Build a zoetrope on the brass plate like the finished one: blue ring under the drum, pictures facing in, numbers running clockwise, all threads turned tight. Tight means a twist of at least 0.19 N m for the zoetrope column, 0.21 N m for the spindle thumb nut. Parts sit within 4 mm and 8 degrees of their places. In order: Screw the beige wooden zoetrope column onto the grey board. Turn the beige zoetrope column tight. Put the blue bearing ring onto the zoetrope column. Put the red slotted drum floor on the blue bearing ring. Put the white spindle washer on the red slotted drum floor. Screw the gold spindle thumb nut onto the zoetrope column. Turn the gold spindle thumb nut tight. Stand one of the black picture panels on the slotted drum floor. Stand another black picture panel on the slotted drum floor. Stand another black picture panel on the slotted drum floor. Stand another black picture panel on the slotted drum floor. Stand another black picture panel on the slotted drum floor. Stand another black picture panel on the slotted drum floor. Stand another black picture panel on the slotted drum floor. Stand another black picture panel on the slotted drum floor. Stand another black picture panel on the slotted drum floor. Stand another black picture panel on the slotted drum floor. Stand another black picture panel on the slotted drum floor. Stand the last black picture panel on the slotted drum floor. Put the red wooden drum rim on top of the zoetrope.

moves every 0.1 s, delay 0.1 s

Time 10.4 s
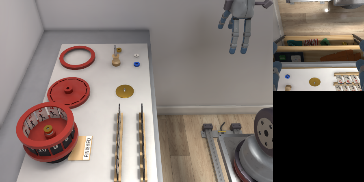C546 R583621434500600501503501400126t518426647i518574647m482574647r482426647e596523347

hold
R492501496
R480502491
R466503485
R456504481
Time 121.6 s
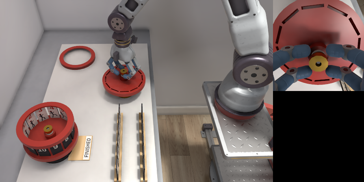C546 R488670440499600500587501451021t518482631i518519631m482518631r482482631e547536422

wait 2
Rt500503500i500496500m500497500r500504500
Rt500505500i500495500m500495500r500505500
Ri500495500r500505500
Rt500504500i500495500m500495500r500505500
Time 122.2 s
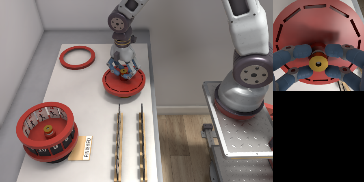C546 R488670440499600500588501452014t518485631i518515631m482515631r482485631e547536422

Rt500503500i500495500m500495500r500505500
Rt500503500i500495500m500495500r500505500
Rt500503500i500495500m500495500r500505500
Rt500504500i500495500m500495500r500505500
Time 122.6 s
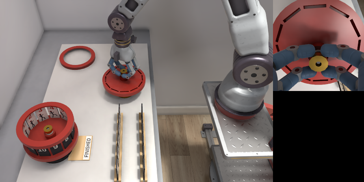C546 R488670440499600500588501452005t519489631i518510631m482510631r482490631e547536422

Rt500504500i500500499m500500499r500500499
Rt500504497i500491495m500492495r500508495
Rt500509492i500484488m500484489r500516488
Rt500509492i500482488m500483489r500517488
R500499500500507500500i500485490m500486491r500516490
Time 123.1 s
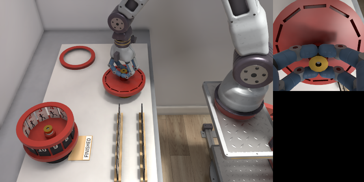C546 R488670440499600500588501452000t519494628i518505629m482505629r482494629e547536422

R500498500500519500500t500507496
R499498500500532500500m500486492
R499499500500544500500t500508496i500486491
R500499500500550500500m500485491r500515490
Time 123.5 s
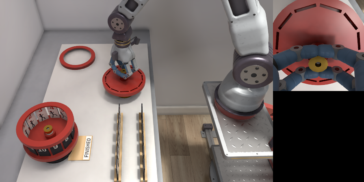C546 R488670440499600500566500425000t519494628i518504629m482505629r482495629e547536422

R500499500500552500500t500510494i500484489m500483489r500517488
R500499500500552500500t500511493i500482487m500481487r500519486
R500499500500553500500t500513491i500480484m500479484r500521483
R500500500500553500500i500479484m500478484r500522483
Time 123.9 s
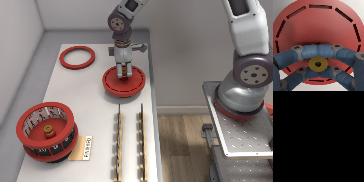C546 R488670440499600500495500400000t519495629i518503630m482505630r482496630e547536422

R500500500500552500500t500513490
R500500500500552500500
R500500500500553500500t500514490m500478483
R500500500499553500500i500480484r500521483
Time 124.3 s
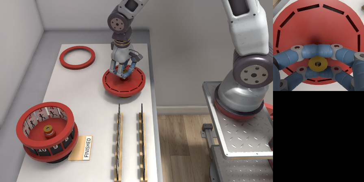C546 R488670440499600501426500433000t519495630i518503630m482505631r482496631e547536422

R500500500499552500500t500513491i500481485m500479484r500520484
R500500500500552500500t500512492i500483486m500481486r500519486
R500500500500553500500i500483487m500481487r500518487
R500500500500553500500t500511492i500484487m500482487
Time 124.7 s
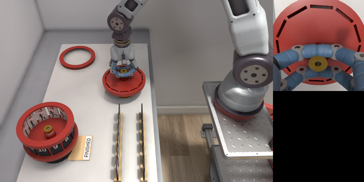C546 R488670440500600500400500504000t519495630i518503631m482505631r482496631e547536422

R500500500500552500500t500510493i500485488m500483488r500516488
R500500500500552500500i500486489m500484489
R500500500500553500500
R500500500500553500500
